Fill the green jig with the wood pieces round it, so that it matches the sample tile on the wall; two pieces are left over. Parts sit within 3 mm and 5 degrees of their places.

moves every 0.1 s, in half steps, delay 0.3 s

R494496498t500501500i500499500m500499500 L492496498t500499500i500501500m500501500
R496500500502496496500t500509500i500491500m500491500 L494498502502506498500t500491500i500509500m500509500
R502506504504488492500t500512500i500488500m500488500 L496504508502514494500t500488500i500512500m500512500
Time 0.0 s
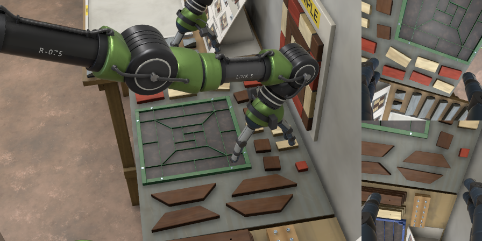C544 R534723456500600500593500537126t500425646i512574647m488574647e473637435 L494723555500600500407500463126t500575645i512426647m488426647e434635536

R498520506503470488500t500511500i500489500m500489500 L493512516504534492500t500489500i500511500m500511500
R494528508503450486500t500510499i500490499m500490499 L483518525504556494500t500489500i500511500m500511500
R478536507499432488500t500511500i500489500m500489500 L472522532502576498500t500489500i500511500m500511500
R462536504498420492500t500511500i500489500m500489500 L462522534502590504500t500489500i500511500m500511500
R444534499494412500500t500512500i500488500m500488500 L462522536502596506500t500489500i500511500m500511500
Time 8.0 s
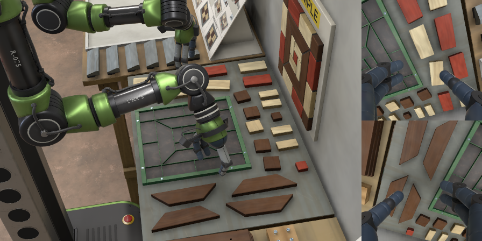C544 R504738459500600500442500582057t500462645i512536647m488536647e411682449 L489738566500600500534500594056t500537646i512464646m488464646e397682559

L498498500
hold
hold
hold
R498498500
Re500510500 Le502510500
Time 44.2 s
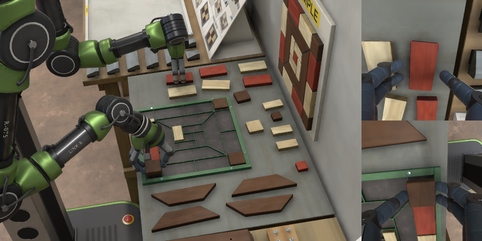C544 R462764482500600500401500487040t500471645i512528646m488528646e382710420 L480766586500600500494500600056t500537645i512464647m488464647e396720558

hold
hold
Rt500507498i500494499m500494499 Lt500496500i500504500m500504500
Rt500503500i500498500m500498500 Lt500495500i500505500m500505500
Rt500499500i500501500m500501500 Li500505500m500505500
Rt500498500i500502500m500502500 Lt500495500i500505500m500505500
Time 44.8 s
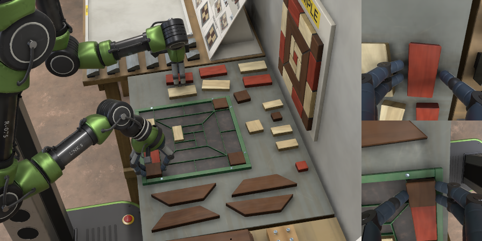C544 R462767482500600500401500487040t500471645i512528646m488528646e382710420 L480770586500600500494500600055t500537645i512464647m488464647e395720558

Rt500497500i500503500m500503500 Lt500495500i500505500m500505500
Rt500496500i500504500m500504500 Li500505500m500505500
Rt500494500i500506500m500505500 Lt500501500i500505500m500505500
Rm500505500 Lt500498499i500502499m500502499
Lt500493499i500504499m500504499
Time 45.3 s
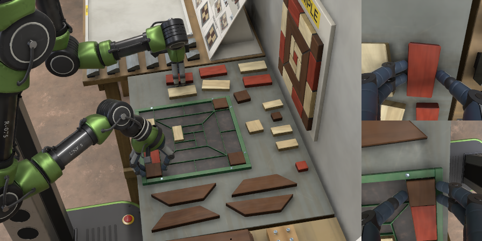C544 R462767482500600500401500487046t500468645i512531647m488531647e382710420 L480770586500600500494500600042t500530645i512471647m488471647e395720558

Lt500488497i500505498m500506498
L498496500i500506499
R498490500 L498482500i500508498m500508498
R502480498 L500468498t500491498
R514474491500510500500 L507458490500508500500
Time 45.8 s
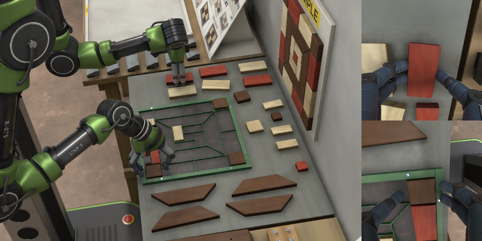C544 R462767482500600500401500487056t500463645i512536647m488536647e382710420 L480769586500600500494500600040t500529645i512471646m488471647e395720558

R535474482500522500500 L517458475500520500500
R570478468500544500500 L531462450500540500500
R604482452500566500500 L546470425500558500500
R631486439500584500500 L561480405500574500500
R648488430498594500500 L568490394500582500500
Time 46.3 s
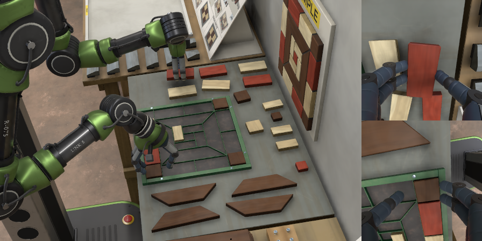C544 R468762479500600500400500500056t500463645i512536647m488536647e382712425 L482761581500600500506500600040t500529645i512472646m488472646e397720559

R656492426498600500500 L572496388498586500500
R658496423498602500500 L572498388498588500500
R656500424498600498500 L572498388498588500500
R652502428496598498500 L572500388498588498500
R639504434496590498500 L568506390498586498500
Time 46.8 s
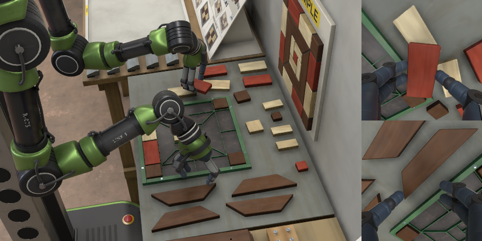C544 R500760464499600501424499565056t500463645i512536647m488536647e407720447 L498759558499600500563500577040t500529645i512472646m488472646e404720558

R621506441498578500500 L563512399498580498500
R590506455498558498500 L550514419498564498500
R561502471498540498500 L535512442498546498500
R529500486 L518506469498524498500
L505502488498510498500
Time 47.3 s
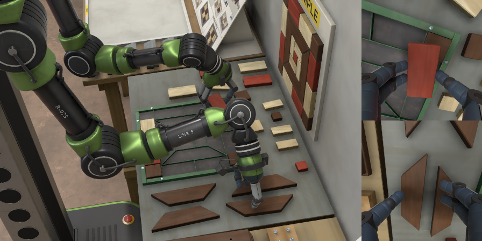C544 R530762450500600501480499598056t500463645i512536647m488536647e442716454 L513761535499600501597501525040t500529645i512472646m488472646e414719554

R500498500500502500500
hold
hold
hold
R498498500
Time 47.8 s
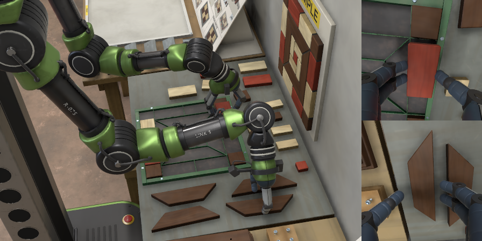C544 R534762448500600500489500599056t500463645i512536647m488536647e447714454 L516762531500600500599500514040t500529645i512472646m488472646e416718553

R496506502 L498502502
R494522502 L496508502
R494534504 L496516502500502500500
R496538502 L496520502
R498528502 L498520502
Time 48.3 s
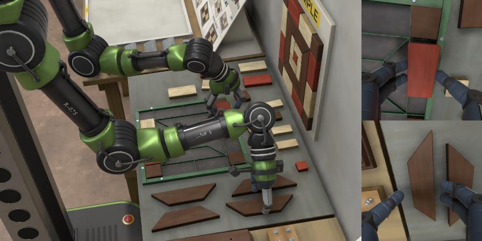C544 R534764448500600500489500599056t500463645i512536647m488536647e447714454 L516763531500600500599500514040t500529645i512472646m488472646e416718553

R500516500 L498516500
R498504500 L498512500
hold
hold
hold
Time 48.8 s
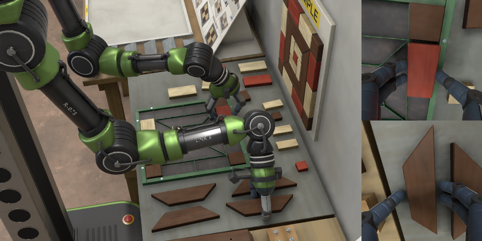C544 R534769448500600500489500599056t500463645i512536647m488536647e446714454 L515767531500600500599500513040t500529645i512472646m488472646e415718553

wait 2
Rt500505500i500495500m500495500 Lt500496499i500504499m500504499
Lt500501500i500501500m500501500
Rt500505500i500495500m500495500 Lt500502500i500498500m500498500
Rt500505500i500495500m500495500 Lt500503500i500497500m500497500
Rt500505500i500495500m500495500 Lt500503500i500496500m500496500
Rt500505500i500495500m500495500 Lt500506500i500495500m500494500
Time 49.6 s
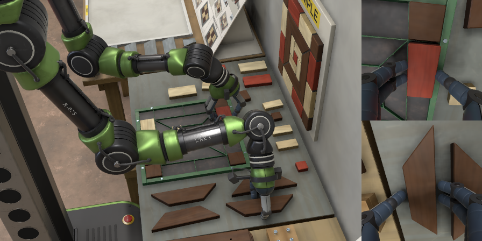C544 R534769448500600500489500599048t500467645i512532647m488532647e446714454 L515767531500600500599500513042t500530645i512471647m488471647e415718553

Rt500501500i500499500m500499500 Lt500507501i500495500
Rt500504499i500497499m500497499 Lt500505501
Rt500508498i500494499m500494499 Lt500502501
Rt500511497i500492498m500492498
R498490500 L498492500
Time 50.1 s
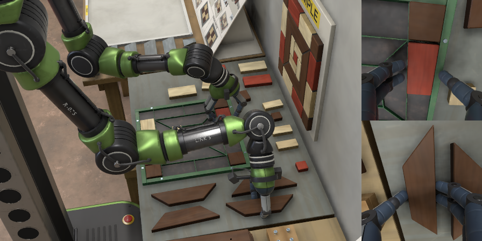C544 R534769448500600500489500599042t500470646i512529647m488529647e446714454 L515767531500600500599500513056t500538646i512465646m488464647e415718553

R498474500i500492498m500492498 L498482500
R492462506500496500500i500491498 L500474508500494500500
R485458515500490500500 L507472524500484500500
R464462536500476500500 L519476549500466500500
R439468559500458500500 L534480580500444500500
R416476583500442500500 L546484608500424500500
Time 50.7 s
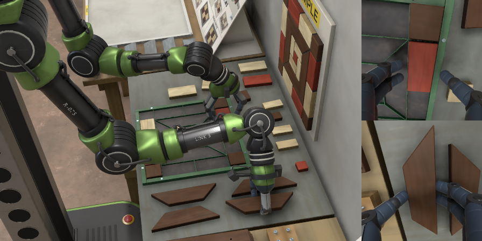C544 R533765449500600500488500599040t500471645i512528647m488528647e445714454 L516764532500600500599500515056t500537646i512464646m488464647e416718553

R399482600500430500500 L553486629500410500500
R390488610500422500500 L557490637500402500500
R386496612500420500500 L562494641502398500500
R386500612500418500500 L562498641502400500500
R386500612502420500500 L560502641502402500500
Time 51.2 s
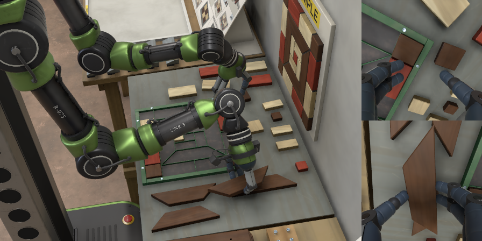C544 R517759465500600500451500587040t500471645i512528647m488528647e425719454 L525760553500600499578501562056t500537646i512464646m488464647e428715555

R386500612502418502500 L555506629502408500500
R384500612502420502500 L548506614502418500500
R388506612502420502500 L537504588502436500500
R392512608502424502500 L523502563502456500500
R407516591502434502500 L512500535502474500500
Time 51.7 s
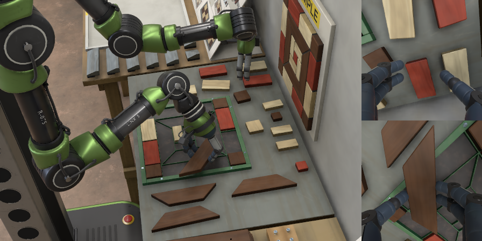C544 R492759490501600499409501540040t500471645i512528647m488528647e407720445 L539761584500600499514501599056t500537646i512464646m488464647e452703563

R428514570502450502500 L505498516
R454510543504468502500
R477506521
hold
hold
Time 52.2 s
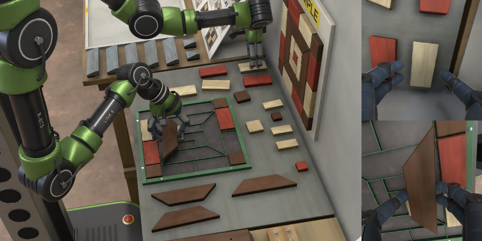C544 R472761510501600499400501493040t500471645i512528647m488528647e406719439 L543762595500600500487500599056t500537646i512464646m488464647e460696567

hold
R500504502 L500516500500502500500
R500508502 L500532500500504500500
R500512502 L500540502500504500500
R500514500 L500536500
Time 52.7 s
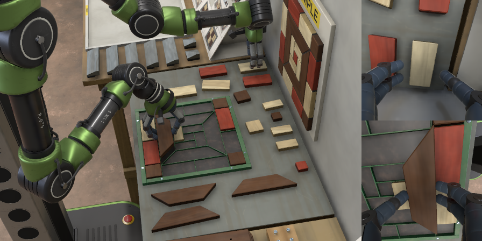C544 R470762513500600500401500487040t500471645i512528647m488528647e406719438 L543762595500600500487500599056t500537646i512464646m488464647e460696567

R498512500 L500522500
R498510498
hold
hold
R498500500
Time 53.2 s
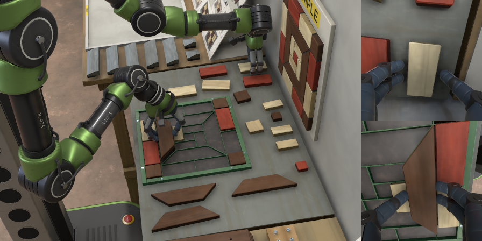C544 R470765513500600500401500487040t500471645i512528647m488528647e406719438 L544770595500600500489500599056t500537646i512464646m488464647e462694567

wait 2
Rt500505499i500496499m500496499 Lt500495500i500505500m500505500
Rt500499500i500499500m500499500
Rt500498500i500502500m500502500 Lt500495500m500505500
Rt500498500i500503500m500503500 Lt500494500i500505500m500505500
Rt500497500i500505500m500505500 Lt500494500i500505500m500505500
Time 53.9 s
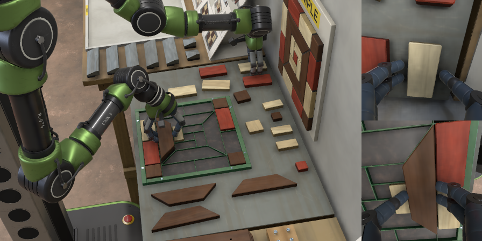C544 R470765513500600500401500487041t500470645i512528646m488529647e406719438 L544770595500600500489500599050t500534646i512467647m488467647e462694567

Rt500496500i500506500m500505500 Lt500494500i500505500m500505500
Ri500506500m500505500 Lt500499500i500501500m500501500
Ri500505500m500504500 Lt500495498i500503499m500503499
Rm500504500 Lt500491497i500505498m500506498
Lt500489497i500508498m500508498
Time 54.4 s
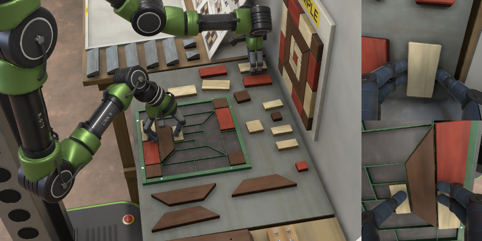C544 R470765513500600501401500487049t500466645i512533646m488533646e406719438 L544770595500600500489500599042t500530646i512471647m488471647e462694567

R498496498 L498488500
R498488498 L498472500
R499480490500502500500i500499500m500499500 L496460494500504500500
R504476472m500498500 L493458482500508500500
R511474435500504500500i500498500 L488462461500520500500
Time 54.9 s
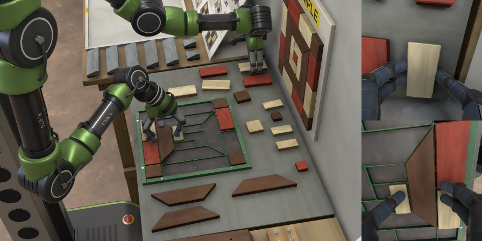C544 R470765513500600501401500487055t500465645i512536646m488537646e406719438 L544768595500600500489500599040t500528645i512471646m488471646e462695567

R518474393 L478468431500532500500
R522476379500504500500 L471474399500550500500
R518484395498504498500 L461480370500564500500
R510490431498504498500 L456486350500574500500
R504496466 L454494342500580500500
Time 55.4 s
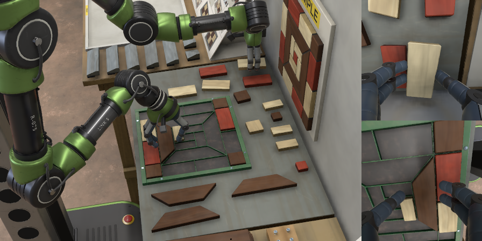C544 R472760500499600501401500489053t500465645i512535646m488535646e401718434 L542761587500600500503500600040t500528645i512471646m488471646e456700564

L454500342500580500500
L454502342500580500500
L453500340498580500500
L451498340498582500500
L454502342498580500500
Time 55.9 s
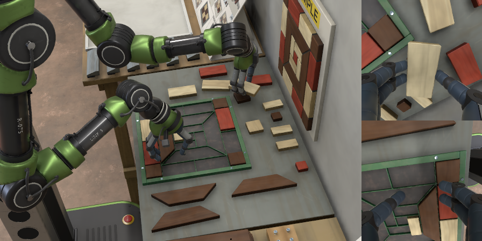C544 R475758488500600500400500491053t500465645i512535646m488535646e392716432 L531759550500600501563499577040t500528645i512471646m488471646e435712551

L456510350498576500500
L461516372498564500500
L471516403498550500500
L481510439498532500500
L490504470
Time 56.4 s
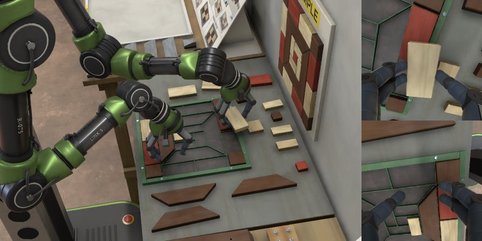C544 R475758488500600500400500491053t500465645i512535646m488535646e392716432 L521760515500600501596500527040t500528645i512471646m488471646e426715546

hold
hold
L498498500498500500500
hold
hold
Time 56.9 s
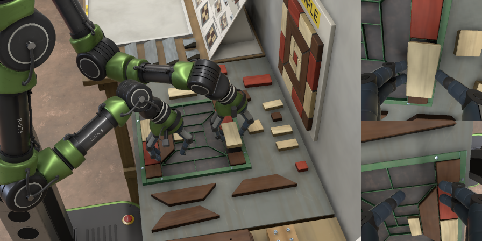C544 R475758488500600500400500491053t500465645i512535646m488535646e392716432 L519762507500600501599500514040t500528645i512471646m488471646e425715544

L498506504
L498514504
L496520504
L498520502
L498518502
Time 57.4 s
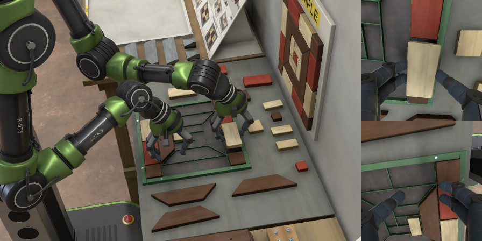C544 R475758488500600500400500491053t500465645i512535646m488535646e392716432 L519763507500600500599500513040t500528645i512471646m488471646e425715545

L498516502
hold
hold
hold
L498500500
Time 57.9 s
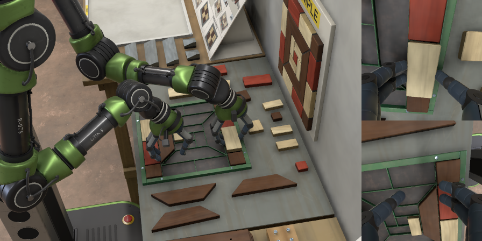C544 R475758488500600500400500491053t500465645i512535646m488535646e392716432 L519767508500600500599500514040t500528645i512471646m488471646e425715545

hold
Rt500505500i500495500m500495500 Lt500496499i500504499m500504499
Lt500501500i500501500m500501500
Rm500495500 Lt500502500i500498500m500498500
Rt500501500i500499500m500499500 Lt500503500i500497500m500497500
Rt500504500i500497500m500497500 Lt500504500i500496500m500496500
Rt500501500 Lt500504500i500496500m500496500
Rt500503500 Lt500504500i500498500
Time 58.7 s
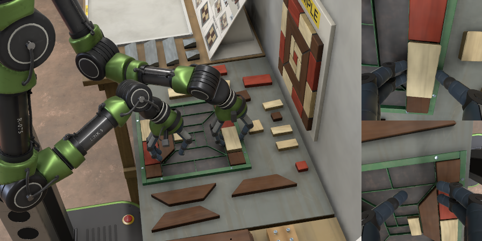C544 R475758488500600500400500491044t500469645i512530646m488531647e392716432 L519767508500600500599500514043t500530645i512470646m488470647e424715545

Rt500499500 Lt500503500
L498492500t500503500
Rt500499500 L498482500i500499500
L502474506500494500500
L509472514500486498500
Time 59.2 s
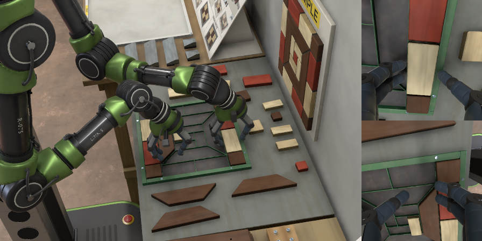C544 R475758488500600500400500491040t500471645i512528646m488528646e392716432 L519767508500600500599500514051t500534645i512466646m488466647e425715545

L522476529500468498500
L534482544500448496500
L549486561500430494500
L558490573500418492500
L562492579498412492500
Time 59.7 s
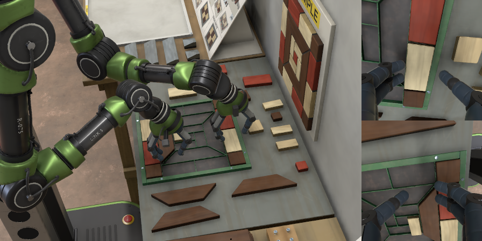C544 R475758488500600500400500491040t500471645i512528646m488528646e392716432 L520763510501600500598499522053t500536645i512466646m488466647e426715544

L562496581498410492500
L564498581496408492500
L564500581495408490500
L562502579493410490500
L558504575494416492500
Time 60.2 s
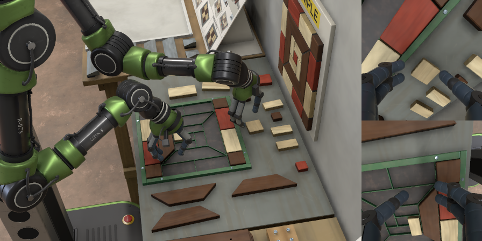C544 R475758488500600500400500491040t500471645i512528646m488528646e392716432 L535761527506600500560496580053t500536645i512466646m488466647e442708543

L549504563494428494500
L535502548496448494500
L520500529498468496500
hold
hold
